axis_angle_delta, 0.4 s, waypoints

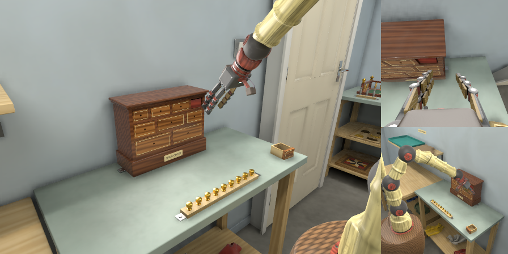R 671 30 205, 58 18 -79, 29 -96 0, 63. Base. Camera -142 471 462, 86 -36 -35, -39 -92 0

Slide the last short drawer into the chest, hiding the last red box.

position: -7.7 -11.5 -4.9; rotation: -0.10 0.65 -0.75 4.0; gripper: 7.1
base: 0.0 0.0 0.0
